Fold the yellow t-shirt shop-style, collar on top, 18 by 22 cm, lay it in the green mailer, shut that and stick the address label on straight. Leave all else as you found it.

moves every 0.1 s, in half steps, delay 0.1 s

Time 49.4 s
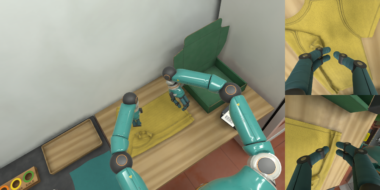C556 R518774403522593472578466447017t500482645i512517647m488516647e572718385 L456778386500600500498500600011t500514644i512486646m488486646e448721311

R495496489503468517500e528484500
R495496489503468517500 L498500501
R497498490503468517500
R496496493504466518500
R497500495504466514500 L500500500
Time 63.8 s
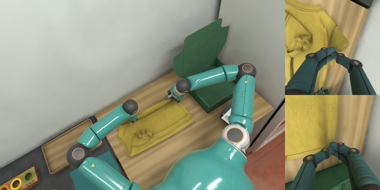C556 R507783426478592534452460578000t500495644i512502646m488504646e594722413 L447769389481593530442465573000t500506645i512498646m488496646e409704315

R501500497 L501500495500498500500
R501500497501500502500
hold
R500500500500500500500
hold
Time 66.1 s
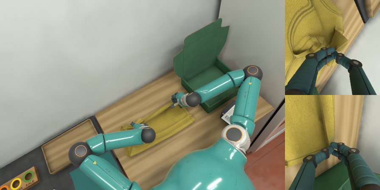C556 R511787421466578552459438567000t500495644i512502646m488504646e601725411 L455779375464575556430439536000t500505645i512498646m488496646e410707319

R504510495505500504500 L510528485513492499500
R502508496504500502500 L506520491509494499500
L504512495504496500500
R500504500 L502506496
R500502500
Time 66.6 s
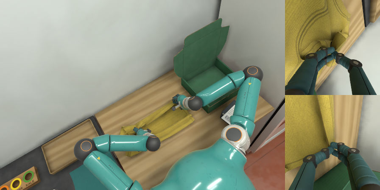C556 R511788421465576555460435565000t500495644i512502646m488504646e601726411 L457783372461571559428437528000t500505645i512498646m488496646e412712324

hold
R500500500501500502500
hold
hold
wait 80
R503502498496500498500 L498506497498500497500
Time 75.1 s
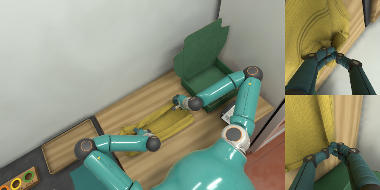C556 R511788421464576555461435565000t500495644i512502646m488504646e601726411 L457784372461571559428437528000t500505645i512498646m488496646e412712324

R504504495495500496500 L496512493495500496500
R502506496495502496500 L495514491492500495500
R502508496495500496500 L496512493492500495500
R502506499496500498500 L498508497e494496494
hold
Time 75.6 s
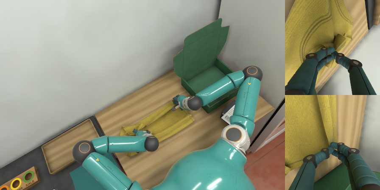C556 R512790419467579552459439567000t500495644i512502646m488504646e601726411 L456786371464575555425441531000t500505645i512498646m488496646e410713322

R500502500 L500500500
hold
hold
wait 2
Rt500524485i500480489m500480489 L500500500499500498500t500476484i500520488m500520488
R500500500501500502500t500512492i500492494m500491494 L500500500497500499500t500488492i500508494m500508494
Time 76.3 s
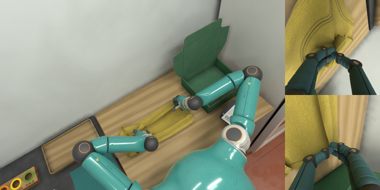C556 R512790420467579551459439568000t500495644i512502646m488504646e601726411 L456787370464575555425441531000t500505645i512498646m488496646e410713322

Rt500495499i500508499m500507499 Lt500506499i500491499m500492499
Rt500486501i500515500m500514500 Lt500515501i500483500m500484500
R500498500499500498500t500484502i500516501m500515501 L500498500t500517502i500482501m500485501
R500496500t500489502m500510501 L500496500497502499500t500512502i500488501m500490501
R500492500496500498500t500496501i500504501m500504501 L500494500495502499500t500504501i500496501
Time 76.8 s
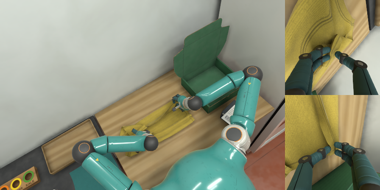C556 R512790419467579551459439568018t500482645i512517646m488517646e601726411 L456786370464576554425442532021t500520645i512482646m488482646e409712321

R501492497493500497500 L499492498492502498500m500499500
R501490497493500497500t500501500m500499500 L497488499492504498500t500499500
R501488497492500495500m500499500 L497484499489506497500
R501484497491500494500 L497482499486506497500
R501482497491500494500 L497482499486506497500
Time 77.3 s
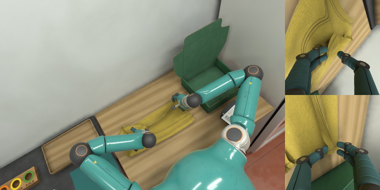C556 R512787419469583547457444571021t500481646i512519647m488518647e601723411 L455783370468581549426446540025t500521646i512480647m488480646e408709317

R501480497490500492500 L499480498485508495500
R500480496488500491500 L498478501482510494500
R498480497489500493500 L497478499482510494500e499476479
R500480496489500493500 L497478499485508495500e499480482
R501480497489500493500 L497478499485508495500
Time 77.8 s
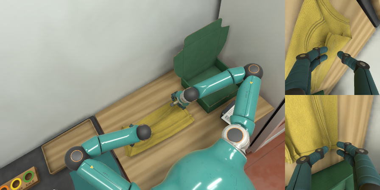C556 R512782418475589538454455576020t500481646i512519647m488518647e599720411 L455778370475589538427457553025t500521646i512480647m488480646e407703312

R500482496488500491500 L497480499482510494500
R500480496488500491500 L497478499482510494500
R500480496489500493500 L497478499485510495500
R501480497489500493500 L497478499484510493500
R501480497490500492500 L497480499484510493500
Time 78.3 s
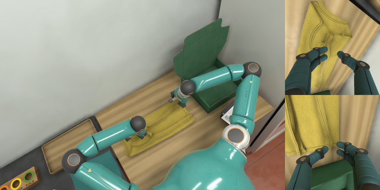C556 R513777416482594527451467581020t500481646i512518647m488518647e597718411 L455772369483595526431469565025t500521646i512480647m488480646e406702309

R498480497490500492500 L497480499484510493500
R498480497489500493500 L496480498486508492500
R500480496489500493500 L496480498487508494500
R501482497489500493500 L497480499487510494500
R501486497491500494500 L498484501490508495500
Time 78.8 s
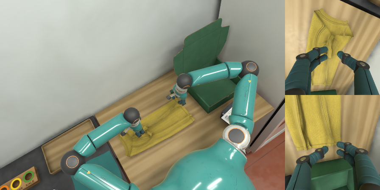C556 R513771415489598517449479584020t500481646i512518647m488518647e593716412 L454767368491599514435484574025t500521646i512480647m488480646e406702308

R499488498492500495500 L497488499490506495500
R499490498495500496500 L499490498492504495500
R499494498496500498500 L498494501496504498500
R500496500 L500498500497502499500
hold
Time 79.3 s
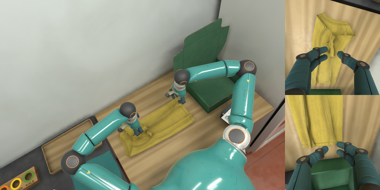C556 R512769414492599512449486585020t500481646i512518647m488518647e591715412 L454764368495600507439491579025t500521646i512480647m488480646e406702308

hold
hold
R497500499500504500500m500501500 L496500498500502500500t500497499i500502499m500501500
R490500499499508498500 L496500493500504500500t500494498i500505499m500504499
R478500499497516499500 L492500486500508500500t500498500i500502500m500501500
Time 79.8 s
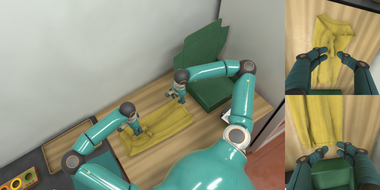C556 R512768414493599512451486586021t500481646i512518647m488519647e590715413 L453764367495600507440492579020t500518645i512482646m488481646e405702308

R468500498496524500500e462492507 L488500479500512500500t500501500i500500501m500501500
R462500495496528500500 L484502474497516499500t500503501
R455498492496532500500 L482504471497518499500i500499500
R453498491495534499500 L484504470497518499500
R450498491495536499500 L483504473497518499500
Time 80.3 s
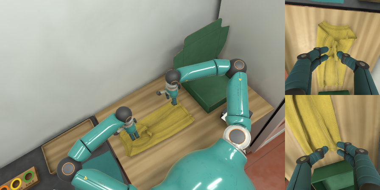C556 R501768413496600509476490597021t500481646i512518647m488519647e578714415 L449765361497600506452493587021t500520645i512482647m488482646e401704301

R448498487495536499500 L484504474497518499500e490500471
R447500486496534500500 L485506476497518499500
R447500483496534500500 L488506477497518499500
R447500483495534499500 L488508477497518499500
R446500481495534499500 L489508478497518499500
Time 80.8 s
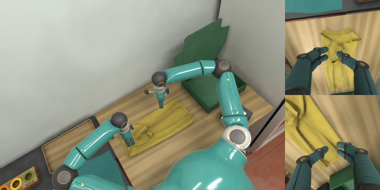C556 R487768409499600505509496600021t500481646i512518647m488519647e561714415 L446766354498600504467496594022t500520645i512481647m488482646e399705294

R444500478496536500500 L489508481497518499500
R445500475496536500500 L491508485497518499500
R447498474496534500500e447492486 L493510485497518499500
R446498472497534499500 L493510485497518499500
R444500469497536499500 L494510487497518499500
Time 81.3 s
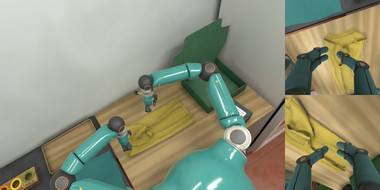C556 R472768402500600501541499591021t500481646i512518647m488519647e546713411 L443769349500600502484498599022t500520645i512481647m488482646e397707290

R439502465497536499500 L495510491497518499500
R436502464498534501500 L498512492499518498500
R431504460500534500500 L499514494500518500500
R429504456500534500500 L499514494500518500500
R428506455501534502500 L500516496500518500500
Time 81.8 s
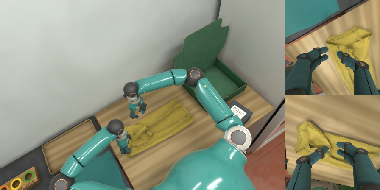C556 R454769392501600499568500573021t500481646i512518647m488519647e527713403 L443772347500600500501500600022t500520645i512481647m488482646e396709288

R428508455501536502500 L500522496500518500500
R429510456500536500500 L500526496500518500500
R432510457500536500500 L500526496500518500500
R440516459500534500500 L498528497500518500500
R447524462501532502500 L501528497500518500500e498506501
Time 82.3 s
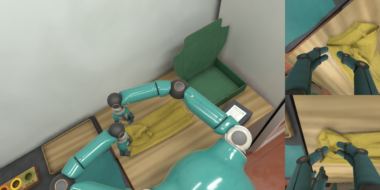C556 R436772380501600499588500547021t500481646i512518647m488519647e509716389 L442779346500600500518500598022t500520645i512481647m488482646e395712288

R459544467501526502500 L501528497500516500500
R471560471500520500500 L499524498500514500500
R480554479500512500500 L500518500500510500500
R487536487501508502500 L500510500500506500500
R497516495
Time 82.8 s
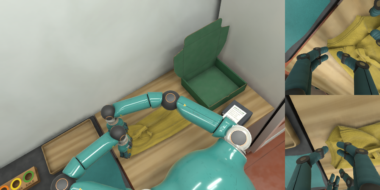C556 R428784373500600500595500531021t500481646i512518647m488519647e502723382 L442784346500600500529500596022t500520645i512481647m488482646e394714289

R501506497
hold
hold
R499502505 L501504502
R499506510 L501508502
R499514517 L500518504501500502500
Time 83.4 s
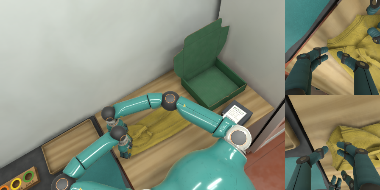C556 R428785374500600500595500531021t500481646i512518647m488519647e502723382 L442785346500600500529500596022t500520645i512481647m488482646e394715289

R498522520 L500524504
R498528513 L501528502
R499528505 L500526500
R498522501 L500520500
R500514500 L500512500
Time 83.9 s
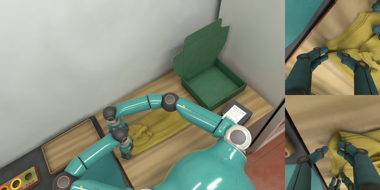C556 R427791377500600500595500531021t500481646i512518647m488519647e502727383 L443791347500600500529500596022t500520645i512481647m488482646e394718291

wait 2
R500500500 L500500500
hold
R500502500
R500506500 L500506500
R500510500 L500510500
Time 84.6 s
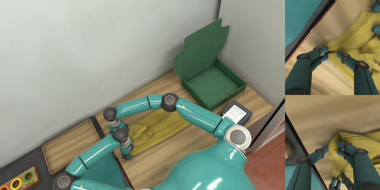C556 R428793377500600500595500531021t500481646i512518647m488519647e502728383 L443792347500600500529500596022t500520645i512481647m488482646e394718291

R500510500 L500510500
R500510500 L500508500
R500508500 L500508500
R500508500 L500508500
hold
R500508500497500499500i500501500 L500506500m500499501
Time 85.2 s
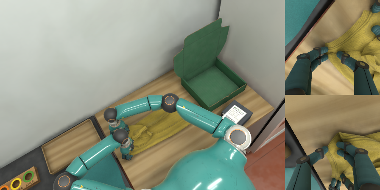C556 R428794377500600500595500531020t500481646i512518646m488518646e502729383 L443794347500600501529499596021t500519645i512481647m488482646e393719292

Lt500501501
hold
R497506499500500500500i500502501
Rm500501501 L499506498t500502501
hold
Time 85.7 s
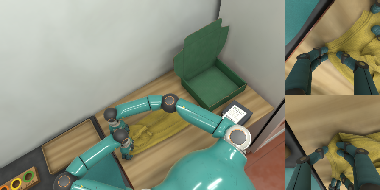C556 R428794377500600500595500531020t500481646i512518646m488518646e501729382 L443794347500600501529499596020t500519645i512481647m488482646e393719292

Ri500502501 Lm500499501
R500506500t500505500i500498501m500497501 L500506500t500497501i500504500m500503501
R503508501i500496501m500496501 L501506502t500496500i500505500m500504500
R505508501t500505500m500495500 L500506504t500495500i500505500m500505500
R505506501t500505500i500495500m500495500 L500506504t500494500i500505500m500505500
R504506502t500505500i500495500m500495500 L500506504t500495500i500505500m500505500
